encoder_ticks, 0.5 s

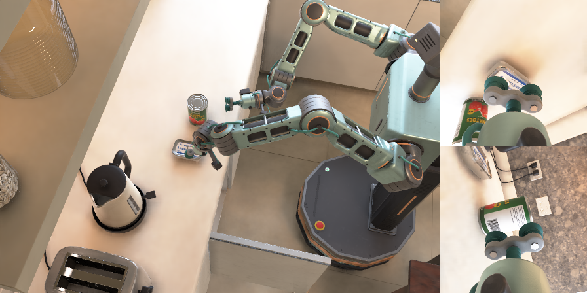R joints 103 12 48 100 -29 61 13, 664 44 973, 92 40 0, 0 0 100, 40. L joints 128 -5 -28 65 -45 -39 -34, 716 273 997, 29 -10 -95, 84 50 20, 40. Torso joints 590. Camera 469 954 2368, 11 -46 -88, -97 -23 0
3223,2186,2596,3191,1720,2745,2199,40,3502,1991,1732,2792,1534,1605,1663,40,590

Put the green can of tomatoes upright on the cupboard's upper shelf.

3224,2186,2594,3192,1717,2747,2198,40,3297,2121,1964,2374,1483,1298,1519,40,590
